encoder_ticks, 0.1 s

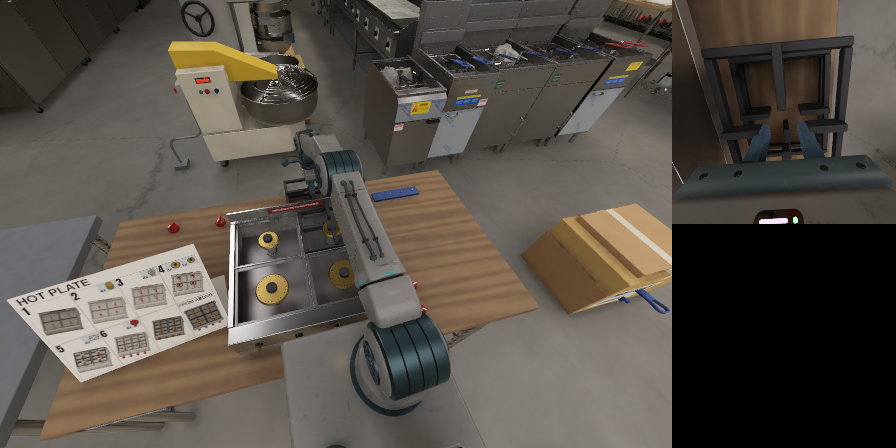R joints -2 74 5 43 -6 64 -84, 765 46 118, 0 -1 -100, 100 0 0, 39. Torso joints 604. Base. Head -14 52. Camera -1 132 848, 60 -15 -79, -24 -97 0
2025,2886,2106,2535,1982,2773,1094,39,604,0,0,2048,1889,2636

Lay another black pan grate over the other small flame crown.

2024,2817,2110,2558,1983,2815,1098,53,604,0,0,2048,1887,2636
